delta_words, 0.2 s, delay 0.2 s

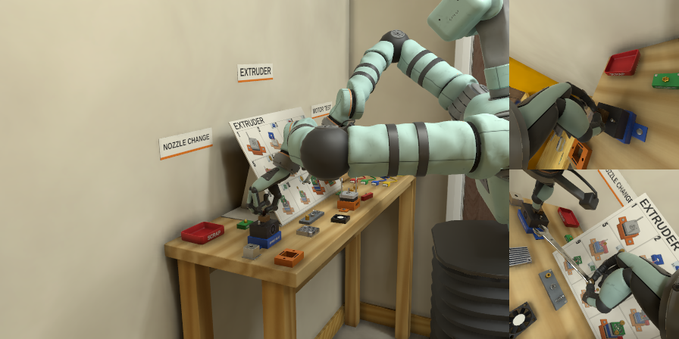R 145 281 1196, 1 100 0, -98 1 19, 0, tips 15 29 91, 15 49 92, 5 29 64. L 9 336 1011, -1 100 -1, 90 1 44, 0, tips 15 -31 90, 16 -48 92, 5 -38 53. Base. Camera 404, -1 22 98, 100 4 0

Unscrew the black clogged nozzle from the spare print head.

R away 1t503526479i506476478m500500500 L left 1 down 1 away 1 cw 26 open 4t500503500i498496500m500500500 B500500500
